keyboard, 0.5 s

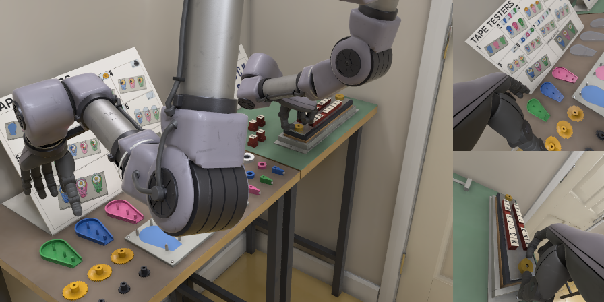R 183 661 1226, 9 100 4, 96 -10 28, 14, tips 14 25 108, 22 63 109, 5 45 63, -12 43 56, -28 40 51. L -296 540 754, 13 98 -14, 53 -19 -83, 96, tips 15 12 123, 26 -105 124, 5 -106 125, -16 -106 122, -40 -102 103. Base. Camera 708, -1 51 86, 100 2 0

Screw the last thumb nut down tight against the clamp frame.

R> r1 w4 k1 q57 z5 thumb 1 -1 0 index 0 5 0 middle 0 0 6 ring 0 -1 5 little 1 -3 6
